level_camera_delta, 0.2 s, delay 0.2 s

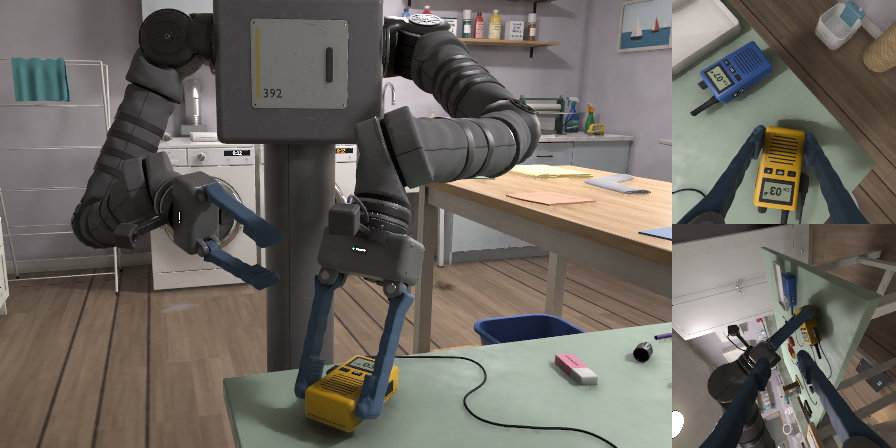R -83 185 672, 71 24 -66, -10 96 24, 40. L 5 285 536, -22 91 -35, -84 0 54, 54. Camera 322, 0 21 98, 100 -1 0

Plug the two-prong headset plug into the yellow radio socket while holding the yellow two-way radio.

R496496504500500500500 L500509501498501499490
